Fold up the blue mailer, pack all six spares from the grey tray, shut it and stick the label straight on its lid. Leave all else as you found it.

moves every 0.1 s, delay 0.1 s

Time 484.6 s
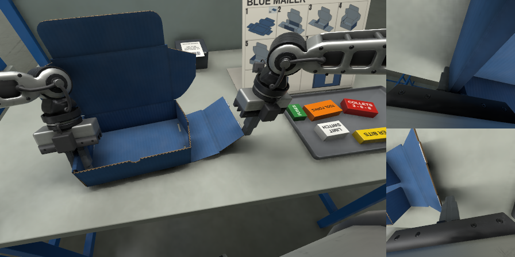C550 R534597333487599497596514526000e605527306 L436603305511589456597501526010e394528273 E482550

hold
R499502503
R498502504
hold
R499502503
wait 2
R487492499498500505500
R475483496497500510514
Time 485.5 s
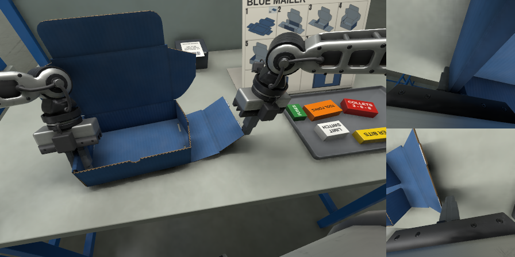C550 R534597334487599497596514526000e605527306 L436603305511589456597501526010e394528273 E482550

R474478495496500513500
R478479496496500515529
R482483497496500515500
R483488498496500514538
R483494498496500513500
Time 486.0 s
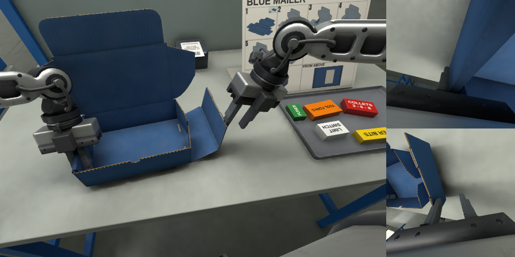C550 R523587331464593491590537524042e607526304 L436603305511589456597501526010e394528273 E482550

R482498498496500512500
R480500497497500510500
R476501496497500509500
R468504494497500510500e490503511
R462508492497500510500e485504515
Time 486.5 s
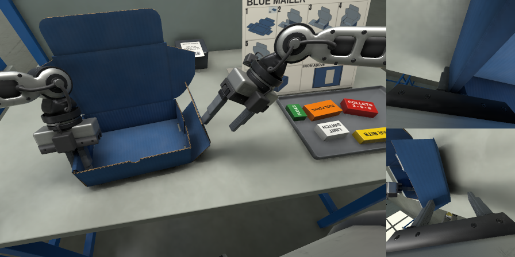C550 R513584328445583486580556521080e607528304 L436603305511589456597501526010e394528273 E482550

R464511493498499507500
R469512494
R472510495500500495500
R475509495502500488488
R482510497504500483500
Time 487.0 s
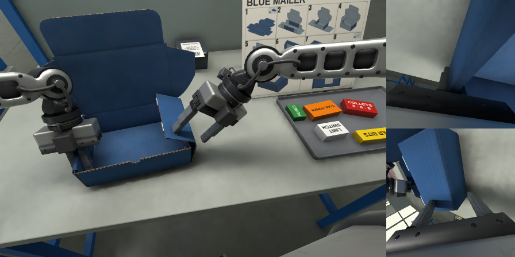C550 R495588323439577484575563520080e596531314 L436604305510589456597501526010e394528274 E482550

R491512500505500479492e461482522
R496514502503499477500
R499517502501498477496
R502520501498497478500
R504521501496498480491
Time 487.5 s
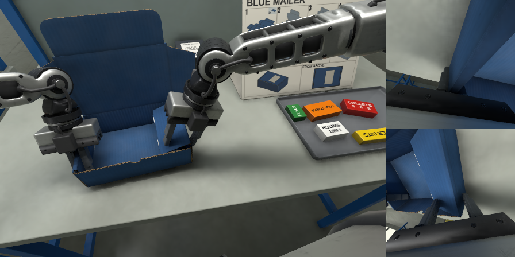C550 R491594322471595489592531524057e576524325 L436604305510589456597501526010e394528274 E482550

R506520502494498482500
R506518502494499485485
R507513503495499489500
R507509503496500493486
R507506503497500497500
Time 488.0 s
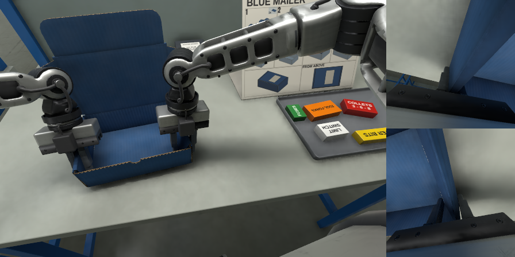C550 R494603322501598480596505526034e561525328 L436604305511589456597501526010e394528274 E482550

R504505503498500501490
R504504503499500501490
R502503502500500500492
R501504502500500497493
R501504502500500496500
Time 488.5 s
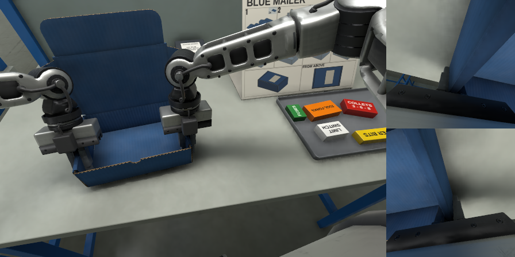C550 R496604323503597478597503526011e562526328 L436604305511589456597501526010e394528274 E482550

R501503500494500495500
R501502498488500494500
R501500497484500494500
R501499498483500494500
R501504498487500494503
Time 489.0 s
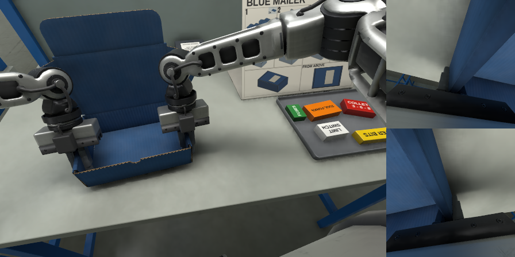C550 R496603322510593466597499526009e557528329 L436604305511589456596501526010e394528273 E482550

R501510498492500496497
R501516498493500496496
R501519498492500497500
R501520498
hold
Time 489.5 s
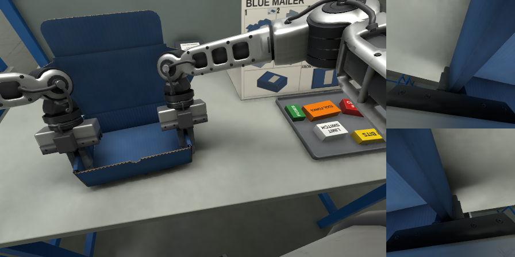C550 R496604322513589456596499527010e554531329 L436604306511589456596501526010e394528274 E482550

R501518498493501496497
hold
hold
hold
hold
R501509498493501497500e494504500 L501508496493501500500
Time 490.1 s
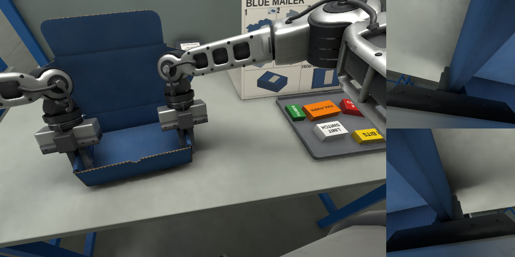C550 R496604322513590458596499526010e555531329 L436604306511589456596501526010e394528274 E482550

R501501499495501497531 L501500496495501500531
R500495500497501497500 L501494497497501501500
R500492500498500498500 L501491498498501501500
R496492499 L504492501
R493493498 L506494502499500500500
